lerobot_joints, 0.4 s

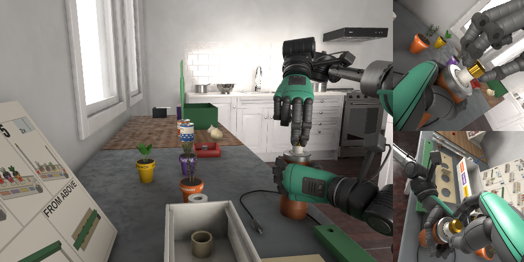R joints 129 66 -102 125 110 -55 -8, 436 -104 175, 3 3 -100, 41 91 4, 34, tips 15 22 125, 24 71 125, 6 71 125, -10 40 65, -21 39 59. L joints 24 19 -42 118 54 -26 60, 430 -146 106, -17 -98 -3, -98 17 -1, 8, tips 16 -34 122, 22 -61 124, 4 -53 123, -12 -59 122, -26 -63 108. Torso joints 166. Base. Camera 683 412 299, -6 -98 -20, -100 6 -1
{"right_j1.pos": 129.3, "right_j2.pos": 65.9, "right_j3.pos": -101.6, "right_j4.pos": 125.4, "right_j5.pos": 110.2, "right_j6.pos": -55.1, "right_j7.pos": -8.5, "right_grip.pos": 35, "right_thumb_x.pos": 14.7, "right_thumb_y.pos": 22.0, "right_thumb_z.pos": 124.6, "right_index_x.pos": 23.6, "right_index_y.pos": 71.3, "right_index_z.pos": 125.1, "right_middle_x.pos": 6.1, "right_middle_y.pos": 70.8, "right_middle_z.pos": 125.1, "right_ring_x.pos": -9.9, "right_ring_y.pos": 40.3, "right_ring_z.pos": 65.0, "right_little_x.pos": -21.3, "right_little_y.pos": 38.9, "right_little_z.pos": 58.8, "left_j1.pos": 23.9, "left_j2.pos": 18.9, "left_j3.pos": -41.8, "left_j4.pos": 117.6, "left_j5.pos": 54.2, "left_j6.pos": -26.4, "left_j7.pos": 59.6, "left_grip.pos": 9, "left_thumb_x.pos": 15.8, "left_thumb_y.pos": -33.9, "left_thumb_z.pos": 122.1, "left_index_x.pos": 21.7, "left_index_y.pos": -60.8, "left_index_z.pos": 123.5, "left_middle_x.pos": 4.2, "left_middle_y.pos": -53.4, "left_middle_z.pos": 122.5, "left_ring_x.pos": -12.4, "left_ring_y.pos": -58.8, "left_ring_z.pos": 121.8, "left_little_x.pos": -26.5, "left_little_y.pos": -63.1, "left_little_z.pos": 107.8, "t1.pos": 166.0, "forward.pos": 0.0, "left.pos": 0.0, "turn_left.pos": 0.0}

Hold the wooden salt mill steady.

{"right_j1.pos": 114.7, "right_j2.pos": 51.1, "right_j3.pos": -89.0, "right_j4.pos": 101.6, "right_j5.pos": 135.3, "right_j6.pos": -82.4, "right_j7.pos": -67.5, "right_grip.pos": 35, "right_thumb_x.pos": 14.7, "right_thumb_y.pos": 23.2, "right_thumb_z.pos": 124.2, "right_index_x.pos": 23.5, "right_index_y.pos": 71.3, "right_index_z.pos": 125.0, "right_middle_x.pos": 6.1, "right_middle_y.pos": 70.3, "right_middle_z.pos": 125.1, "right_ring_x.pos": -9.9, "right_ring_y.pos": 40.4, "right_ring_z.pos": 65.8, "right_little_x.pos": -21.0, "right_little_y.pos": 38.9, "right_little_z.pos": 58.7, "left_j1.pos": 23.9, "left_j2.pos": 18.7, "left_j3.pos": -41.6, "left_j4.pos": 117.9, "left_j5.pos": 54.1, "left_j6.pos": -26.8, "left_j7.pos": 60.0, "left_grip.pos": 0, "left_thumb_x.pos": 15.3, "left_thumb_y.pos": -48.8, "left_thumb_z.pos": 118.2, "left_index_x.pos": 21.3, "left_index_y.pos": -54.9, "left_index_z.pos": 122.1, "left_middle_x.pos": 4.2, "left_middle_y.pos": -53.4, "left_middle_z.pos": 122.5, "left_ring_x.pos": -12.4, "left_ring_y.pos": -59.3, "left_ring_z.pos": 121.8, "left_little_x.pos": -26.9, "left_little_y.pos": -60.6, "left_little_z.pos": 108.2, "t1.pos": 163.7, "forward.pos": 0.0, "left.pos": 0.1, "turn_left.pos": 0.0}
